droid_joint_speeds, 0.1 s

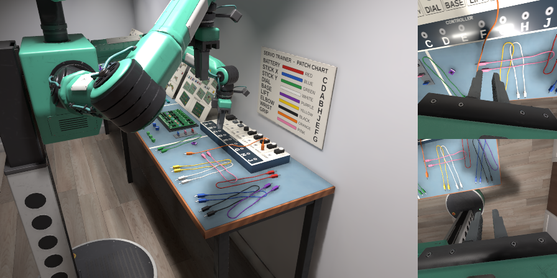R joints 154 77 -116 119 -59 115 -134, 373 -409 454, 0 0 -100, 0 -100 0, 19. L joints 95 -2 -105 69 -75 82 -131, 592 -110 147, -11 5 -99, -34 -94 -1, 19. Torso joints 696. Base. Camera 27 -1152 669, 40 80 -44, 90 -44 0

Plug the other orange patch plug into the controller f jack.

[0.00, 0.00, 0.00, 0.00, 0.00, 0.00, 0.00, 0.82, -0.38, -0.15, -0.04, -0.58, 0.58, 0.88, -0.27, 0.83, 0.000, 0.000, 0.000, 0.00]
